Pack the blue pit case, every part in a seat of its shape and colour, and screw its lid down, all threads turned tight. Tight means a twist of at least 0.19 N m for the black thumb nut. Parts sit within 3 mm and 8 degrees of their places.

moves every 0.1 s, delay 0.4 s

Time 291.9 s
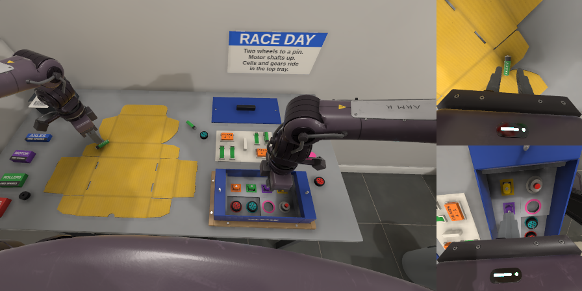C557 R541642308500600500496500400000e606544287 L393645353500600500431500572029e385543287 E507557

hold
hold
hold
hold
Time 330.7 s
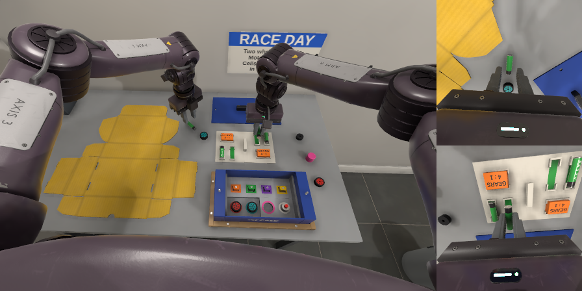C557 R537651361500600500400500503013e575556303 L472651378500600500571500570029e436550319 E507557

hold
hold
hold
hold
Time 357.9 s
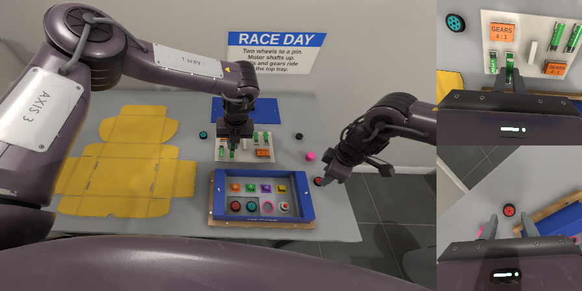C557 R587650315500600500447500415046e626547261 L515650343500600500600500497013e455543316 E507557

hold
hold
hold
hold
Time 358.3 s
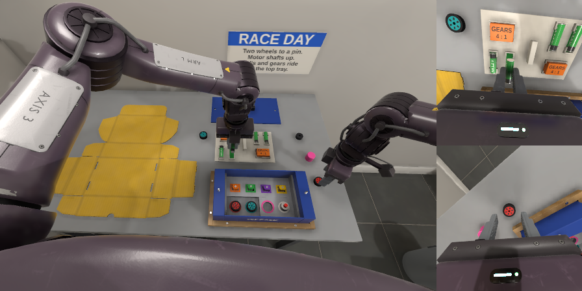C557 R587650315500600500447500415046e626547261 L515650343500600500600500497013e455543316 E507557

hold
hold
hold
hold
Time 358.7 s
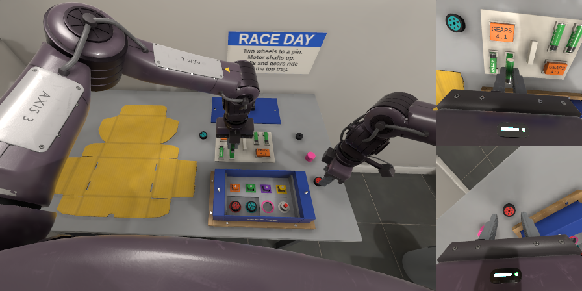C557 R587650315500600500447500415046e626547261 L515650343500600500600500497013e455543316 E507557

hold
hold
hold
hold
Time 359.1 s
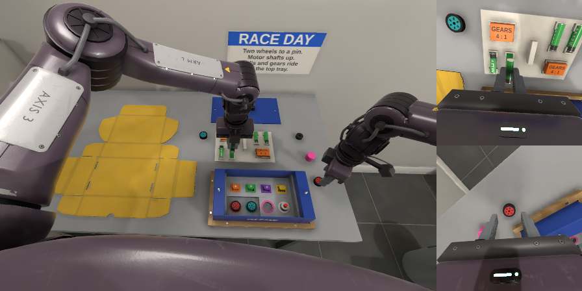C557 R587650315500600500447500415046e626547261 L515650343500600500600500497013e455543316 E507557

R499504499 L499505499
R499510499 L498511499
R499517499 L498515499
R499521500 L499516500
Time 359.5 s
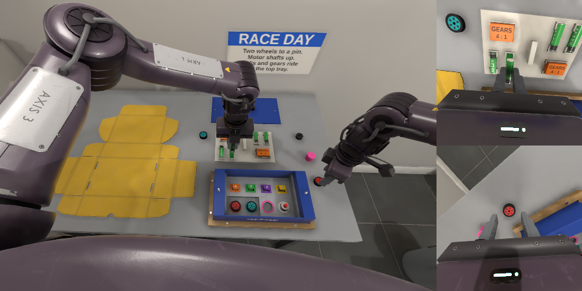C557 R587650315500600500447500415046e626547261 L515650343500600500600500497013e455543316 E507557

R499517499 L499513499
R499510499 L499508499
R499504499 L499505498
L499505498
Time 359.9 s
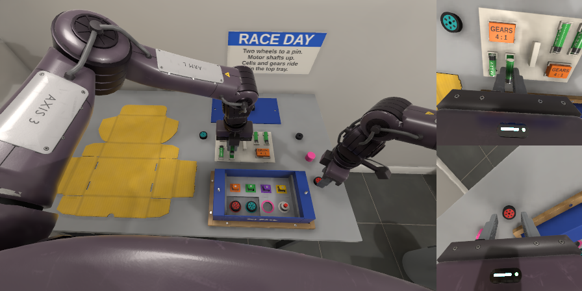C557 R585657317500600500448500415046e623549266 L512655345500600500600500498013e455547317 E507557

hold
hold
hold
hold
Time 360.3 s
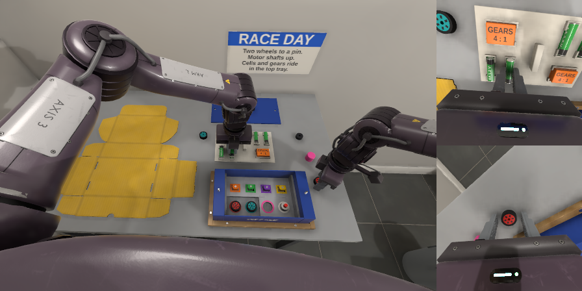C557 R587660314500600500447500415046e625551264 L515659343500600501600500497013e457549316 E507557

hold
hold
R499499500
hold
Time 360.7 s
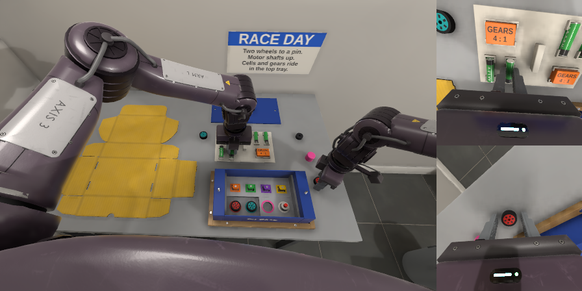C557 R585660317500600500448500415046e623550267 L512658345500600501600500498013e455549317 E507557

hold
hold
hold
hold
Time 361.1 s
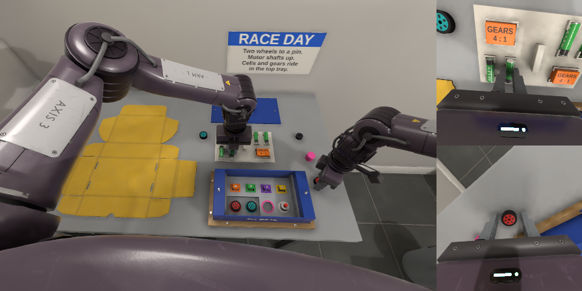C557 R585660317500600500448500415046e623550267 L512658345500600501600500498013e455549317 E507557

hold
hold
hold
hold
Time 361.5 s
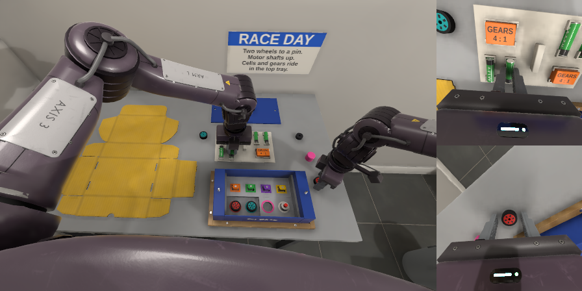C557 R585660317500600500448500415046e623550267 L512658345500600501600500498013e455549317 E507557

hold
hold
hold
hold
